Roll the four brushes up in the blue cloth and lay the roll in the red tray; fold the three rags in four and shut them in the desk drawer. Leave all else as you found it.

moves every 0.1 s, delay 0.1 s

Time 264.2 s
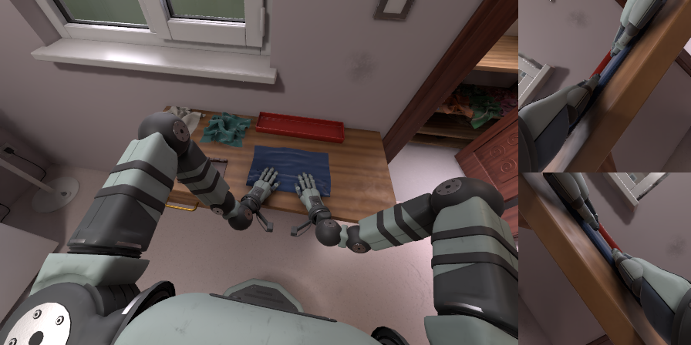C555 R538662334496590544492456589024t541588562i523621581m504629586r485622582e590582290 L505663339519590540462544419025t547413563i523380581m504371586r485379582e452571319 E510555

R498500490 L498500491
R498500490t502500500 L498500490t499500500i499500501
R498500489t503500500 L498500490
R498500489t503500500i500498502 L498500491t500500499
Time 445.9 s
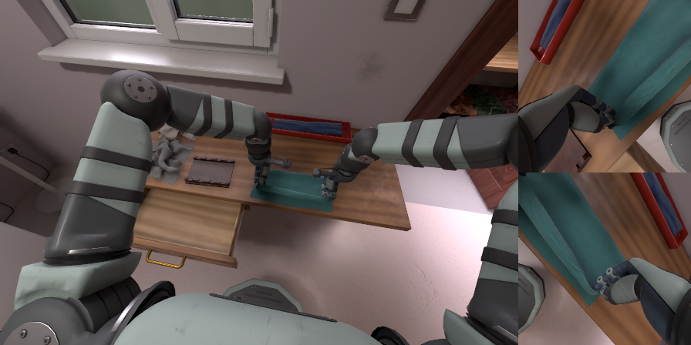C555 R553643326495588452510548587000t508543600i519538602m504551607r489541602e582541286 L501644338488587453479452415000t512464604i518457606m502458605r490462603e451549315 E510555

R500501498
hold
hold
hold
hold
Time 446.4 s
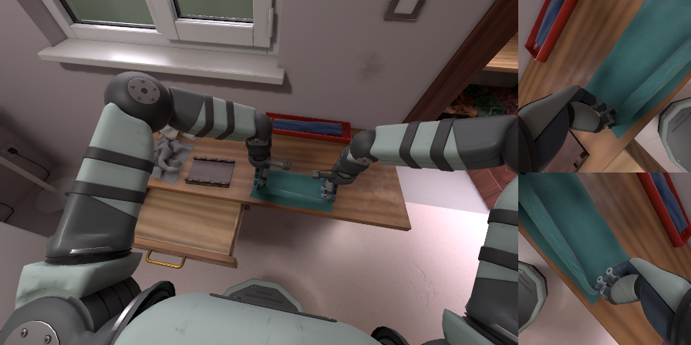C555 R552644325495587451510550586000t508543600i519538602m504551607r489541602e581541286 L500645337487586451479450416000t513464604i519457606m506457606r490462603e452550315 E510555

hold
R499499500
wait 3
R500502498 L499501498
R499505497 L499504497
R499506496 L498505496e497508503
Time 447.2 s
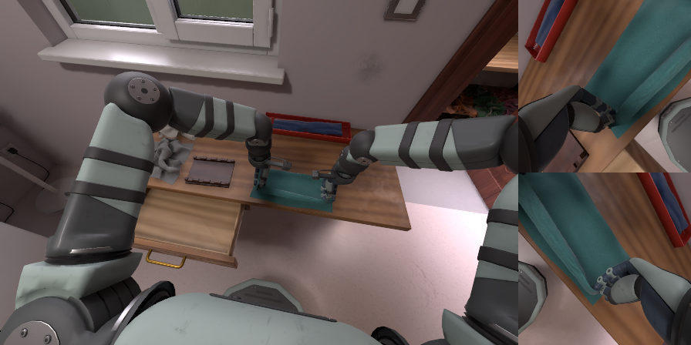C555 R552645325495587451510550586000t508543600i519538602m504551607r489541602e581542286 L500646337487586451479450416000t513464604i519457606m506457606r490462603e452550315 E510555

R499505496 L498505496e497508503
R500505496 L498505496501500499500e499505502
R500505496500500501500 L499505496
hold
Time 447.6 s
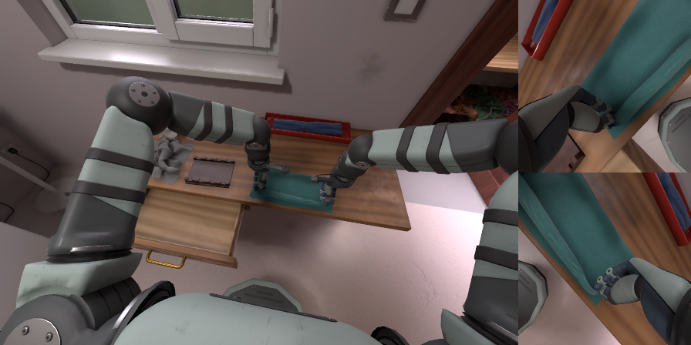C555 R552648324495587451510550586000t508543600i519538602m504551607r489541602e582543287 L500648336488587452479450416000t513464604i519457606m506457606r490462603e451552315 E510555

hold
hold
R499498499500499499500i497494497 L499499499
R499497499t507509496i498497499m500490496r500502500 L500498499t502481491i497514493m498508495r500498500
R500497499t505495502i500506502m500496498r500507500 L500497498499500501500t501495498i498502498m497500498r500494499
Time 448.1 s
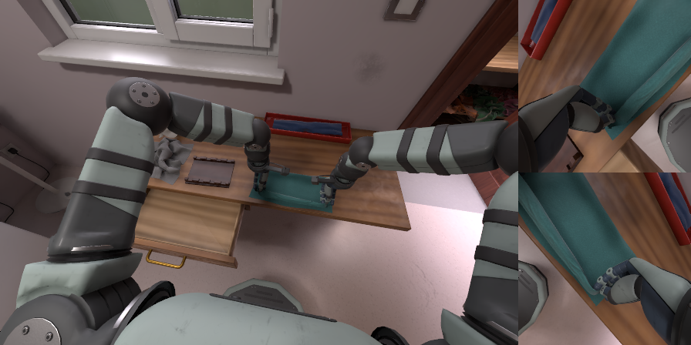C555 R552648324495587451509550586000t508543600i518538602m504551607r489541602e582544287 L500649335488587452479450416000t513464604i519457606m506457606r490462603e450552316 E510555

R500497498t506488504i501508502m500496498r500507500 L499496498t500501501i498499499m498499499r499493500
R500497498t506483505i500514503m500500498r500509500 L499497498t500506501i498496499m498495499r500493500
R499497498t507483506i500513504m500496498r500503500 L499497498t500505501i499499499m499497499
R499497496t509481504i500515502m500500498r500504500 L499497496t500507501i499495500m499494500r500494500
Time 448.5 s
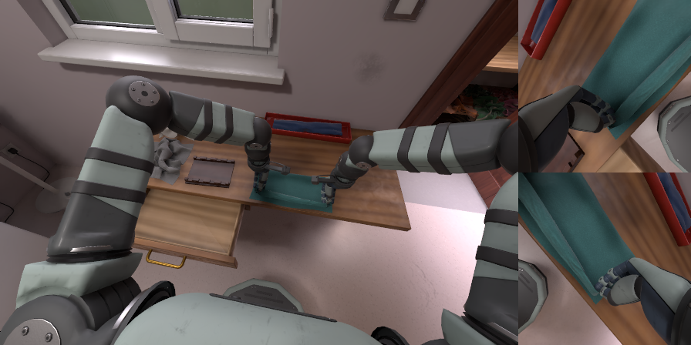C555 R552647323495587450509550586000t507542600i517539602m504552607r489547602e582543287 L500648335487586451479449416000t513465604i518454606m504455606r489456602e451552315 E510555

R498498493t503489501i500509500m500505500r500506500 L499498493t500507500i500493500m500493500r500492500
R497498489t499492499i500507499m500509500r500509500 L498499489t500509500i500491500m500491500r500491500
R496499485t498496499m500508500r500508500 L496499485t500509499i500491500m501491500r500491500
R495499483i500502500m500505500e504500497 L495499483t500506500r500493500
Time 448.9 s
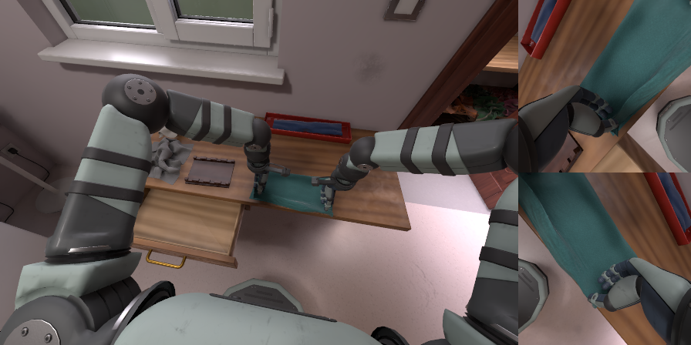C555 R552646321495587450509550586021t515521605i517557605m504553605r489554602e582542286 L500647333487586451479449416013t512473605i517448605m503448605r490448602e450551315 E510555

R495497484t499500500e504500497 L495498484501500499500r500496500
R497492486501500500500 L497493486502500499500
R498487489504500499500 L498486489504500499500
R499480493506500499500 L499479493506500499500
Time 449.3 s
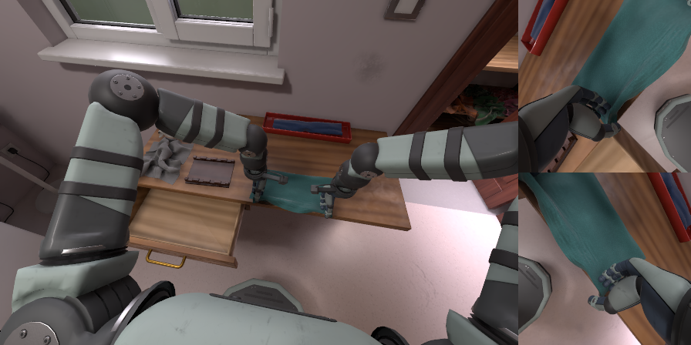C555 R550645314495587451509549587028t513519604i518560605m504560605r489560602e585540283 L498646326488587452479451415028t512481605i517441605m504440605r490440602e447548314 E510555

R499476497507500499500 L499475498508500498500
R500483500505500500500 L499483499
R500493500502500500500
hold
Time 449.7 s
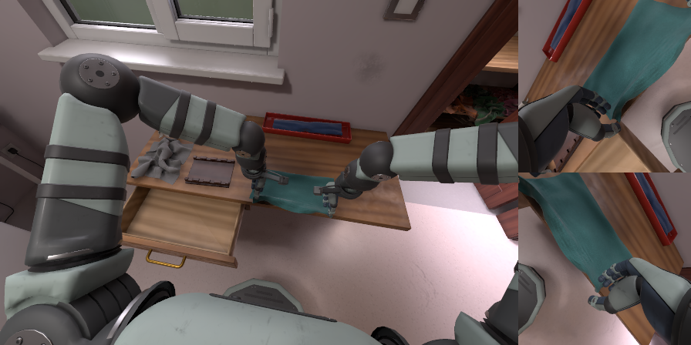C555 R550637314496591459509541591028t513519605i518560605m504560605r489560602e586534279 L498638325490591461478459411028t512481605i517440605m504440605r490440602e444542312 E510555

hold
hold
hold
R499499498 L500499499
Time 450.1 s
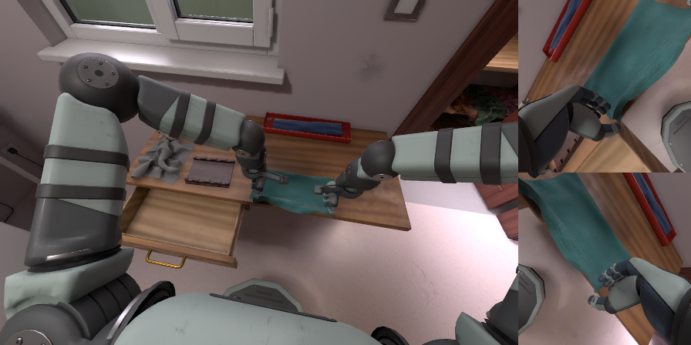C555 R550637313496591459509541591028t513519605i518560605m504560605r489560602e586534278 L498638325490591460478459412028t512481605i517440605m504440605r490440602e444542312 E510555

hold
hold
hold
R499497500503494500500t500496500i500503500m500503500r500503500 L502497505503507498500t500503500i500497500m500497500r500497500
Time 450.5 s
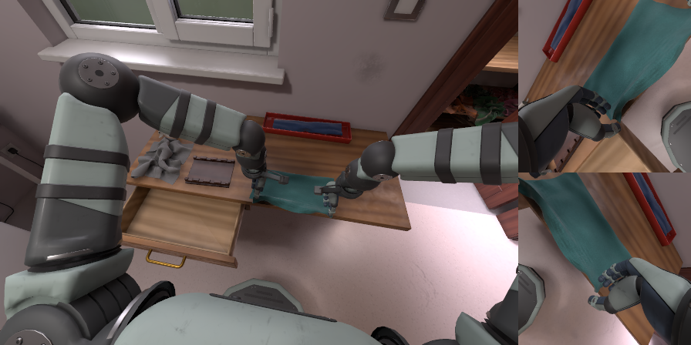C555 R550637313496591459509541591028t513519605i518560605m504560605r489560602e586534278 L498638325490591460478459412028t512481605i517440605m504440605r490440602e444542312 E510555

R498494501506487501500t500493500i500507500m500507500r500507500 L504494510505514497500t500507500i500493500m500494500r500493500
R498493501507484502500t500490500i500510500m500510500r500510500 L505493512506517497500t500510500i500491500m500491500r500491500
R498494501507483502500t500489500i500511500m500511500r500511500 L506494512506517497500t500511500i500490500m500490500r500490500
R497496502507483502500t500489500i500510500m500510500r500510500 L507495512506517496500t500511500i500489500m500489500r500489500e491503501
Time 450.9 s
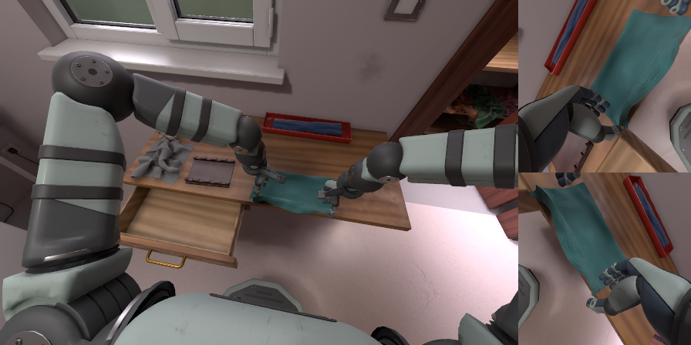C555 R550635314501594465495535593041t512513605i518566605m504566605r489567602e589533276 L499636329487594467462465414040t512487605i517434605m504434605r490434602e442541311 E510555

R497496503507484502500i500507500m500507500 L507496511506516496500e491506502
R496497503507484501500 L507497511506516496500
R495497503507483501500 L508497510506517496500
R495497503506483502500 L508498510506517497500
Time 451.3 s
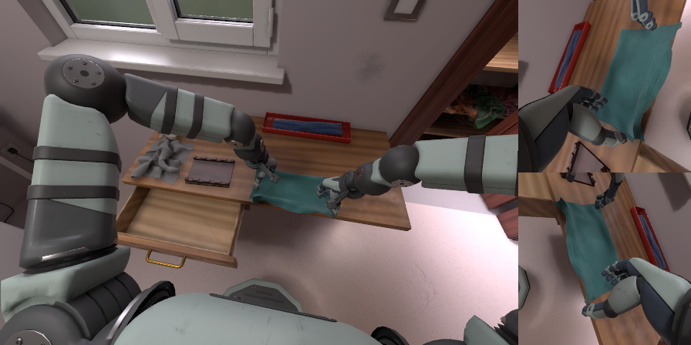C555 R549634316506597476471525592061t512503605i518576605m503576605r489576602e593534273 L502634335486597479440475424061t512497605i517424605m504424605r490423602e439542312 E510555

R495498503506484502500 L508499509505516497500
R495500504505484502500 L509500509504517496500
R494500504504483503500 L510500510502517496500
R492501505503483503500 L511501511501517496500
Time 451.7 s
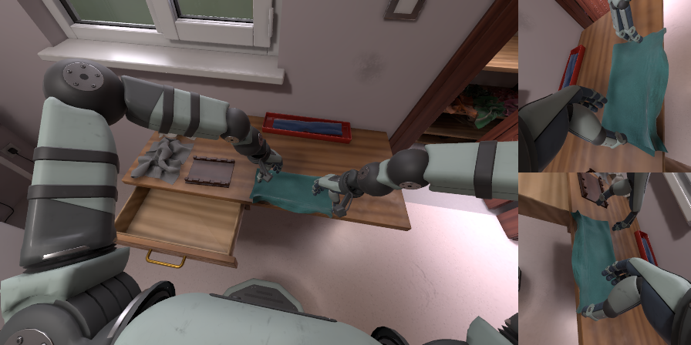C555 R547633318509599486448517584062t512502605i518577605m503577605r489577602e597536271 L506634340487599490422484440062t512498605i517423605m504423605r490423602e437544312 E510555

R490502506503483503500e505512505 L513501510502517497500
R488502507502482503500 L514503509502518497500
R488503507502482503500 L515503509501518496500
R486503507503482503500 L514504508501517496500
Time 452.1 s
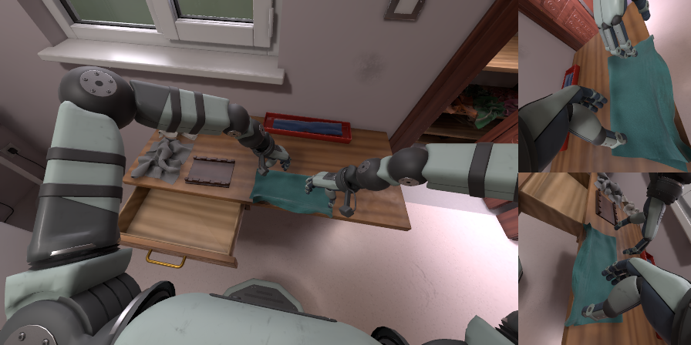C555 R544634321508599491430512571062t512502605i518577605m503577605r489577602e599540272 L511635344489599495410488458062t512498605i517423605m504423605r490423602e439548314 E510555

R485504506503483504500 L514504506502517496500
R485504505503483504500 L514504504502518496500
R486504504502483503500 L514504502501517497500
R487505504502485502500 L514505500500514498500
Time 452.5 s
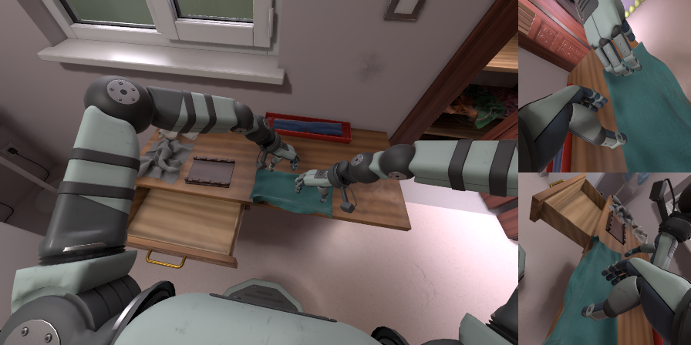C555 R538636324505600496414506550062t512502605i518577605m503577605r489577602e597543277 L518637348494600499402494483062t512498605i517423605m504423605r490423602e444552316 E510555

R487507503501488502500 L514506499500512498500
R486509502501490502500 L513509497500511498500
R486510502501491501500 L513510497500510498500
R486511502500491501500 L513511497500509498500
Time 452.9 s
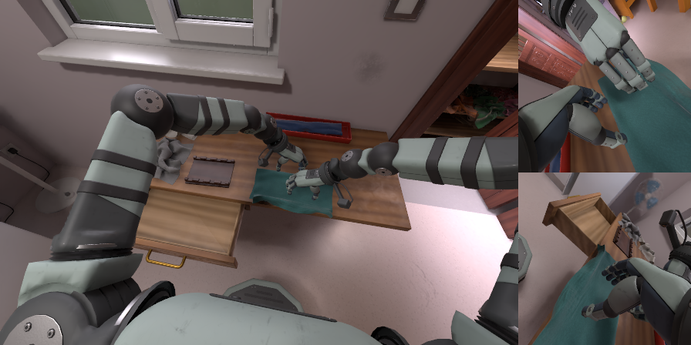C555 R532639326502600499405502531062t512502605i518577605m503577605r489577602e593547282 L524639348498600500400498504062t512498605i517423605m504423605r490423602e450556317 E510555

R486511502500491501500 L512511497501509499500
R491507501500494501500 L508507497
L503502498500502500500
R499499498
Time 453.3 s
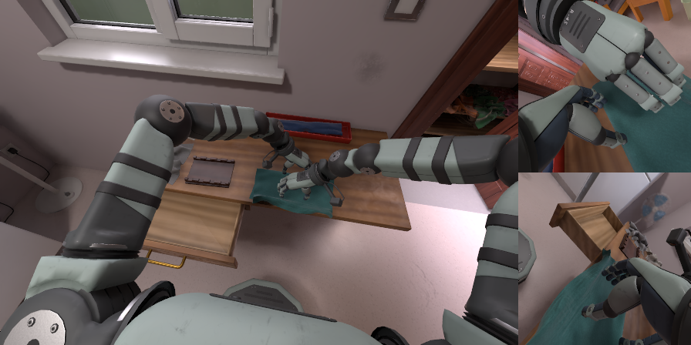C556 R526644327500600499402501518062t512502605i518577605m503577605r489577602e588550286 L530645347500600500402499518062t512498605i517423605m504423605r490423602e456561317 E510555

hold
R500500499 L499500499
R500503500 L498503499
R499506499501500500500 L498506499
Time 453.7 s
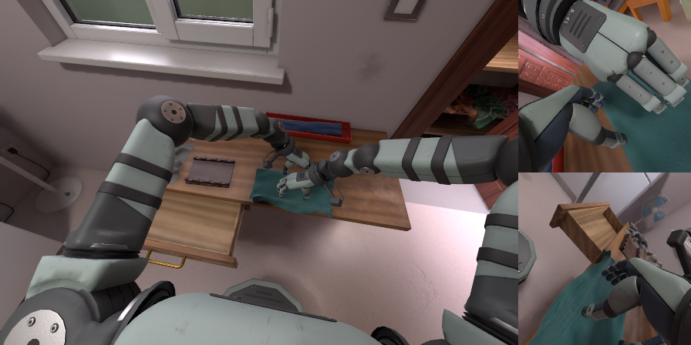C555 R526644327500600500402500518062t512502605i518577605m503577605r489577602e588550286 L530645347500600500402500518062t512498605i517423605m504423605r490423602e456561317 E510555

R499507499 L498507499500499500500
R499507499 L499507499
R499508499 L499508498
R499507499 L499507499
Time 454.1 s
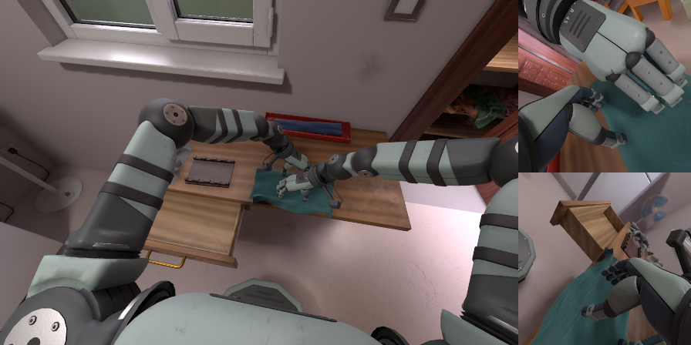C555 R526647327500600500402500518062t512502605i518577605m503577605r489577602e588552287 L530648347499600500402499517062t512498605i517423605m504423605r490423602e456563318 E510555

R499504499 L499504499
hold
hold
R500499499 L499499499
